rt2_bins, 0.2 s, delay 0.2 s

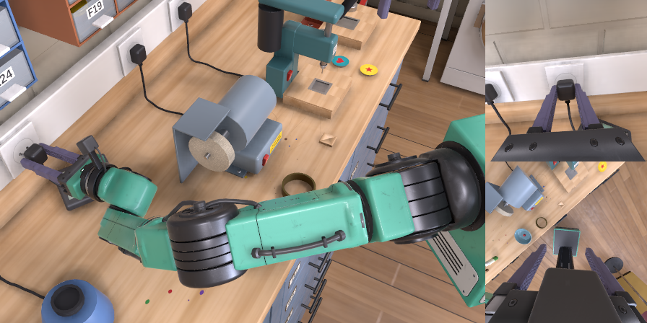R 390 35 412, 0 0 -100, 0 -100 0, 80. L 492 690 151, 70 70 -10, 71 -71 0, 33. Camera -245 511 866, 64 -19 -75, -29 -96 0

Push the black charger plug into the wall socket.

0 128 128 128 128 128 128 0 128 128 128 128 128 128 181
